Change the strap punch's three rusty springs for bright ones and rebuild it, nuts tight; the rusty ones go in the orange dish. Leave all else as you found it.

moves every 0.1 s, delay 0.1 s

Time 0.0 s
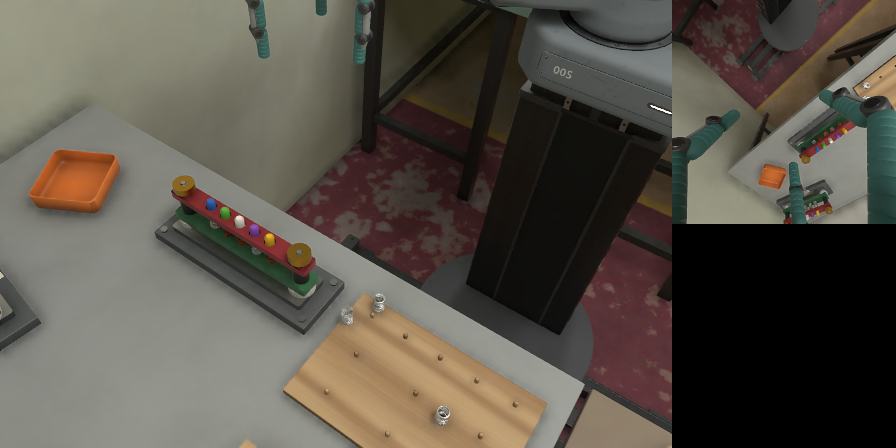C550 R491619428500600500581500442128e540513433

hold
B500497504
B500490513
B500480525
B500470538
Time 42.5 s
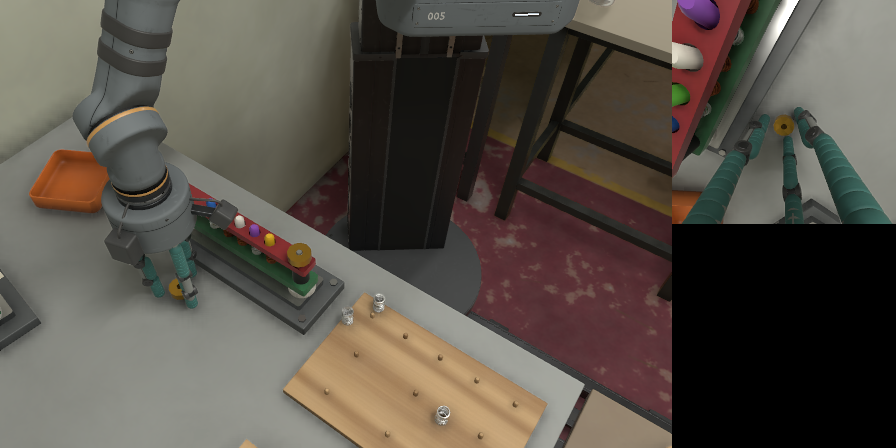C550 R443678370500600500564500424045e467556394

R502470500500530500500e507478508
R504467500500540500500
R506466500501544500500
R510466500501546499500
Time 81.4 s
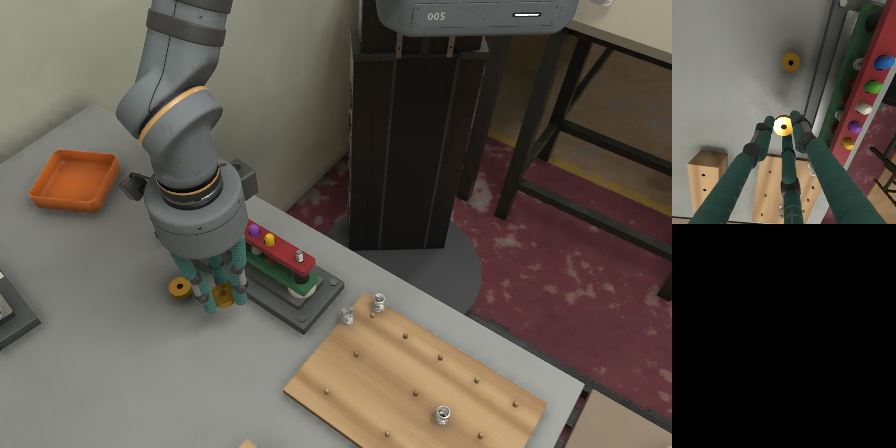C550 R462666357501600501474500597029e480547390

R500526499500509501500
R501517500499505501500
R500509500
R500504501500500500515
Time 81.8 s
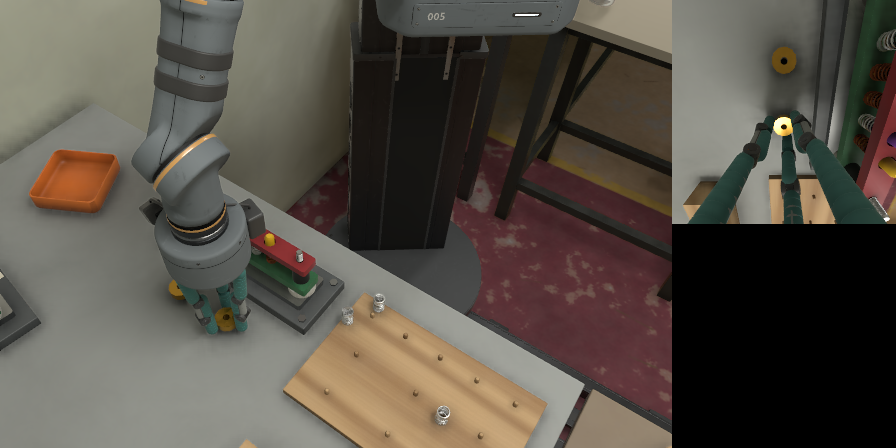C550 R461678356500600500489500599029e479556386

R500501500
hold
hold
hold
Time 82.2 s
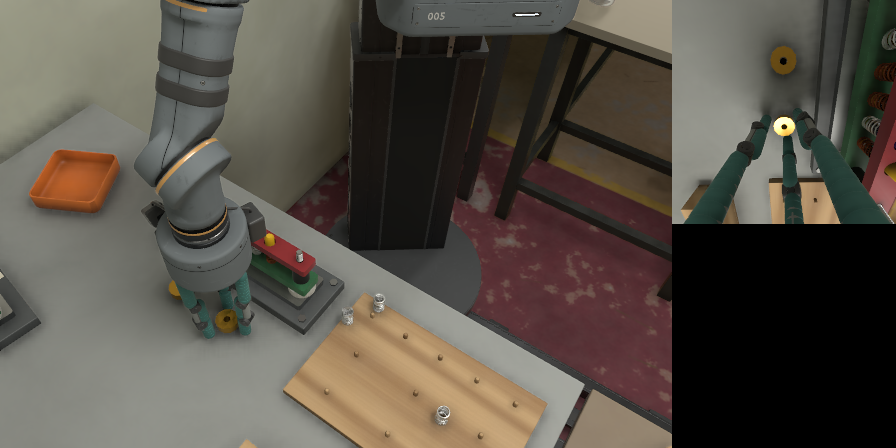C550 R461679357500600500489500599040e478557385

hold
R500492500
R500483500500501500500
R500473501500507500500
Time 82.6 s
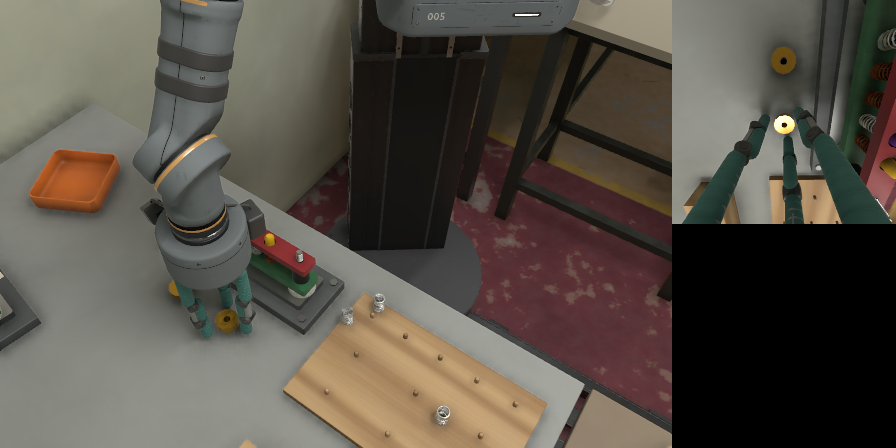C550 R461677356500600500489500599045e479555386

R501466503500513500510
R501462504500517500500
R501462507501518499500
R502464512501518499500
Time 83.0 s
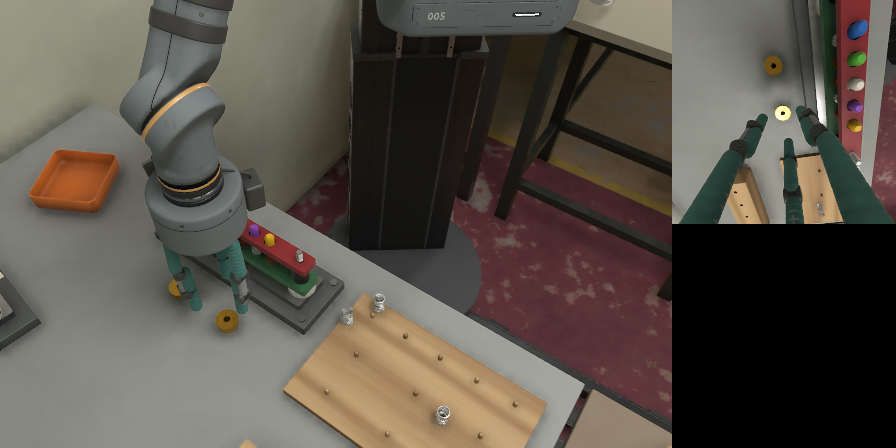C550 R461662358500600499510501599055e481545391

R502469518500518500500
R503478527500518500500
R504488534501518499500
R504495537501517499500
